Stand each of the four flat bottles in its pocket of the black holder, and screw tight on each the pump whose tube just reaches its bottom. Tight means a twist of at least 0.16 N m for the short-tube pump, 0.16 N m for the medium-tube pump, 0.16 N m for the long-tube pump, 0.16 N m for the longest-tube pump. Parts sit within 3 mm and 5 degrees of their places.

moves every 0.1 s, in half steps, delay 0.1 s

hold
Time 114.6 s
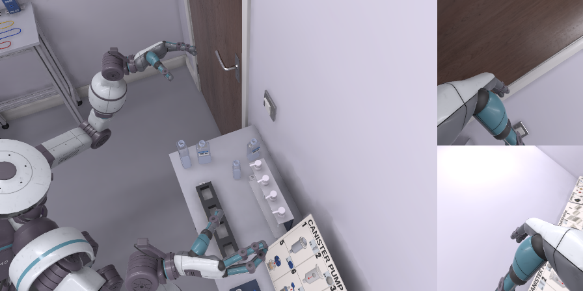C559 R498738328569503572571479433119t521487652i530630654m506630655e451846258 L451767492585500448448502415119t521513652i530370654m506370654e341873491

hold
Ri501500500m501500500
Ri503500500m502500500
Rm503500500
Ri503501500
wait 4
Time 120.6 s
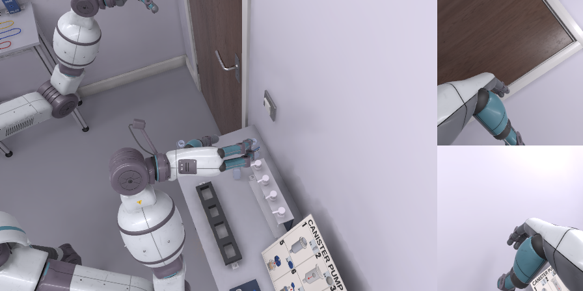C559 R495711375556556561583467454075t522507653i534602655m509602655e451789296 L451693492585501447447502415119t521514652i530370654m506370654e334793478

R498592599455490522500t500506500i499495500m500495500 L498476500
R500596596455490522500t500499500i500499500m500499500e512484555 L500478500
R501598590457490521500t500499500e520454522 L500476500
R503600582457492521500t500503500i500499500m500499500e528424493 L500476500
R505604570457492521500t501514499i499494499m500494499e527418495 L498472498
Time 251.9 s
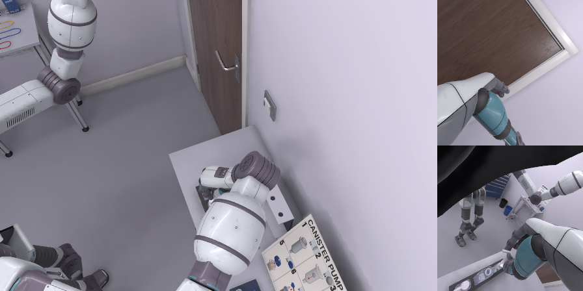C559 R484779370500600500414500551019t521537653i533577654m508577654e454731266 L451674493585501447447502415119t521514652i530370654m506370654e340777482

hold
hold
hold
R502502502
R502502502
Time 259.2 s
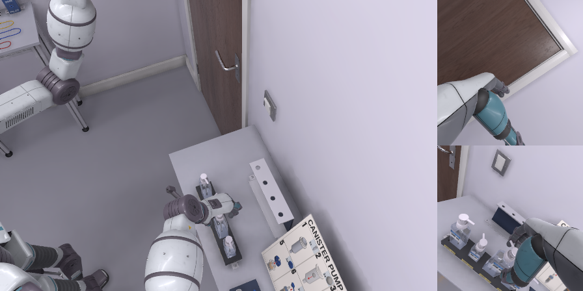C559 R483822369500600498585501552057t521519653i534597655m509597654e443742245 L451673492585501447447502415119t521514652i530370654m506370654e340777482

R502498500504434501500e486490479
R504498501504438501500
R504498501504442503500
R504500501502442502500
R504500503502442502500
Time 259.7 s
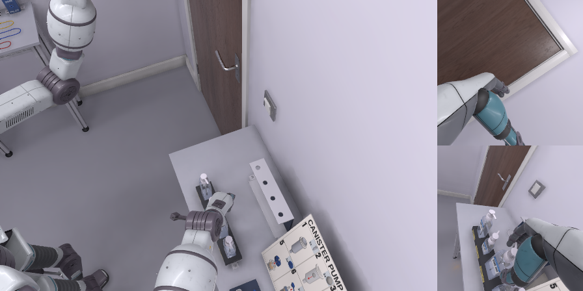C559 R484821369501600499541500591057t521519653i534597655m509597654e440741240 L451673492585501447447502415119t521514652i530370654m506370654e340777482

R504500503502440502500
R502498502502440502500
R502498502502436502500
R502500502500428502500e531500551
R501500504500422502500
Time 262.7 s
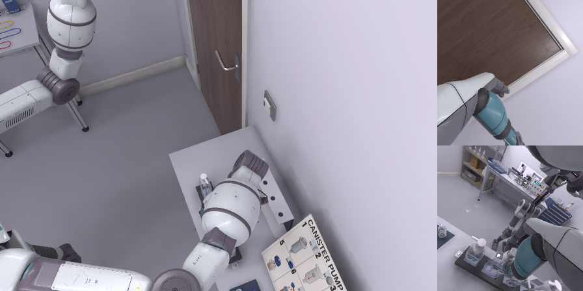C559 R484822371500600500406500465022t521535653i534579655m509577655e461743290 L451673492585501447447502415119t521514652i530370654m506370654e340777482

R502502500500542500500t503528491i498486495m499488495
R502502498500566500500t503524492m499491496e490502453
R503500494500590500500t503522493m500491497
R501500496500604500500t505523492i497485495m500490496
R501500494502612500500t505522493i497486496e465496394
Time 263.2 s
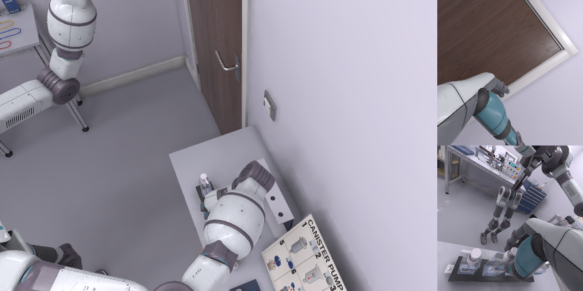C559 R484822371500600499401501511017t520539652i534577654m508575653e459743280 L451674492585501447447502415119t521514652i530370654m506370654e340777482

R501500494502614498500t505521493m500491496
R501500496502608498500t505520494i497487496m499492497
R501500496502602498500t504518494i498488496m499493497
R500498498504590499500t504517495m500494498e457490417
R498498498504578499500i498489496
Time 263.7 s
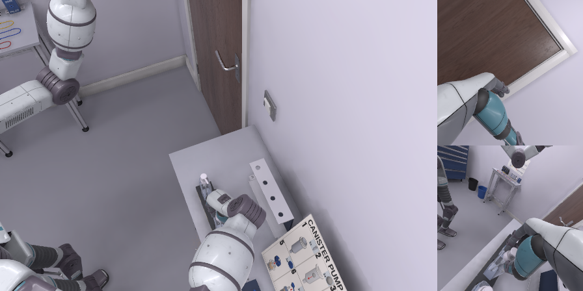C559 R484822370500600497455502589017t520538652i534577655m508575653e449742255 L451673492585501447447502415119t521514652i530370654m506370654e340777482

R498500498502570498500t504516495i498489497m500495498
R499500496500566498500t504516496
R498500498501562496500i498490497
R498500498503560496500t504515496
R498500500500560498500
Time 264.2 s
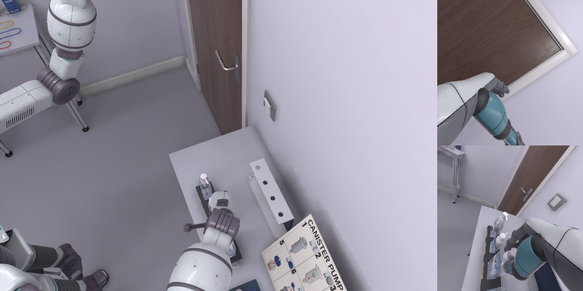C559 R484822370499600499517502599017t520538653i535577655m508575653e442741243 L451673492585501447447502415119t521514652i530370654m506370654e340777482

R498500500500560498500t504514496m500496499
R498500500500562498500
R498500500498564498500
R498500500498564498500t505514496
R498500500498570498500
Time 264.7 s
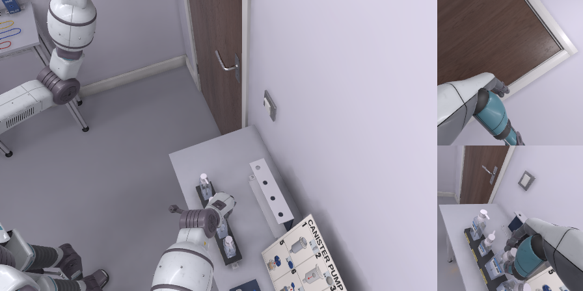C559 R484822369499600500567501575017t520538653i535577655m509575654e440742241 L451673492585501447447502415119t521514652i530370654m506370654e340777482

R498500500498578498500e528502544
R498502502498588498500
R497502504496600497500e552502591
R497502504494608499500
R499500504494612499500
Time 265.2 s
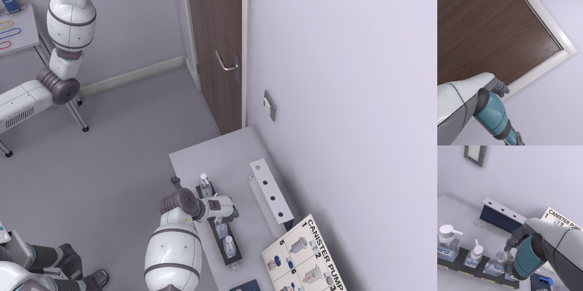C559 R483822369499600502600501509017t521538653i535577655m509575653e448743253 L451673492585501447447502415119t521514652i530370654m506370654e340777482

R497502504494614499500e549514621
R497502504494614501500
R497502504494606501500e529518603
R499502504494582501500e520504577
R500500502496554501500e512488553
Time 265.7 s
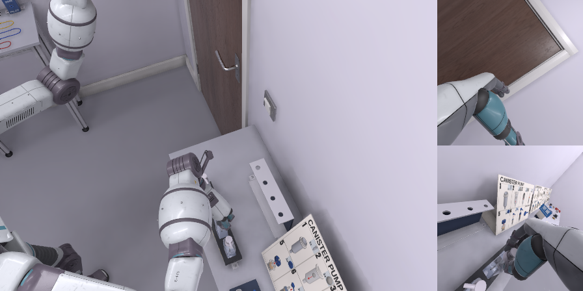C559 R483822370500600502560502420017t521538653i535577655m509574653e459747280 L451673492585501448448502415119t521514652i530370654m506370654e340777482

R500500502496526501500
hold
Rt503511497i497491497m500498499
R500502498500500500500t503509498i498492498
Rt502506499i499495499m500499500
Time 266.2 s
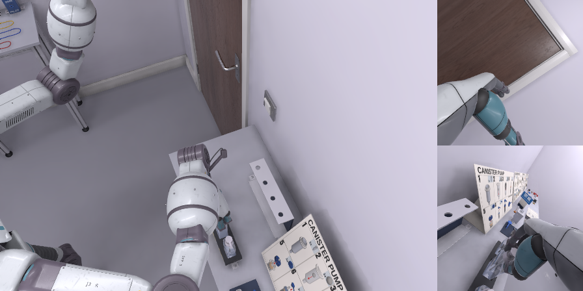C559 R483822371500600500539500408018t521538653i534577655m509575654e460745287 L451673492585501447447502415119t521514652i530370654m506370654e340777482

R500500500t501502500i500499500e500488500
Rt500500499i501500500m500501500e501482504
Rt500500499i500501500
R500500500500496500500t500500499m500501500e502486500
R500498500500486500500t500499500i500501500m500501500e500484492
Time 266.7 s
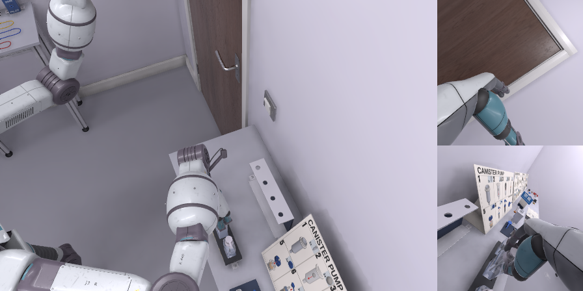C559 R483822370500600500539500408021t521536653i535579655m509576654e460743288 L451673492585501447447502415119t521514652i530370654m506370654e340777482

R500498500500476500500t500496500i500504499m500504500
R500498498500464500500t500492501i500509499m500511500
R498500498502456500500t500490501i499511500m500514501
R498500498502454500500t500489501i499511501m500513501
R500500498502446500500t500489500i499510500m500511500e488488453
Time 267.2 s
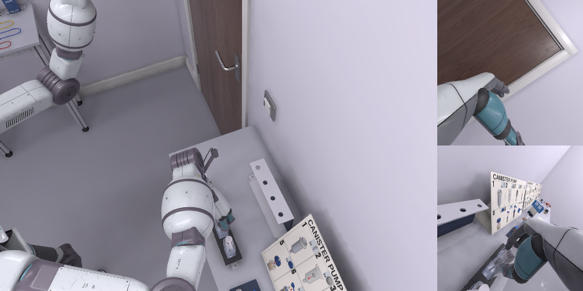C559 R483822370500600500561500421037t521529653i535587654m509586654e459740283 L451673492585501447447502415119t521514652i530370654m506370654e340777482

R502500498502422500500t500493500
R501500496502402500500
R501498496502394500500
R501500494504394501500
R501500496504398501500
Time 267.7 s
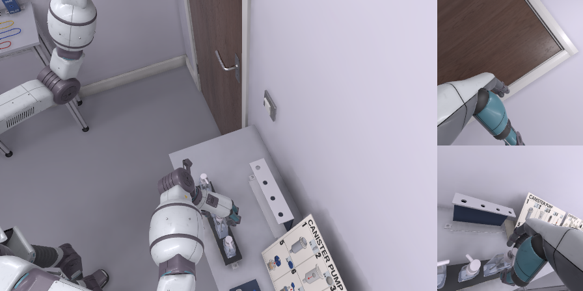C559 R483822370499600498599500483058t521519653i534597654m509597654e453739264 L451673492585500447447502415119t521514652i530370654m506370654e340777482

R503500496506402501500
R502500500506412501500e455498426
R502500498506422501500
R502498500504430503500
R502502498504436503500
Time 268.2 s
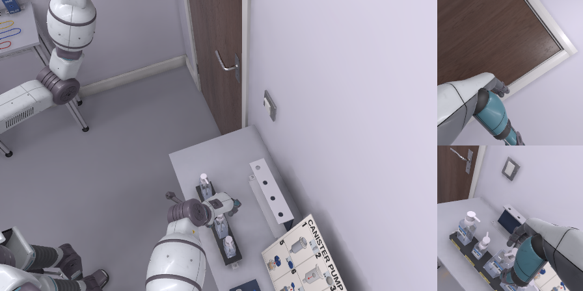C559 R484822370500600498578501563058t521519653i533597654m509597654e442739244 L451673492585500447447503415119t521514652i530370654m506370654e340777482

R506500499504440503500
R506498501504442503500
R504498503504442503500
R502500502502442502500
R502500502502444502500e516494523
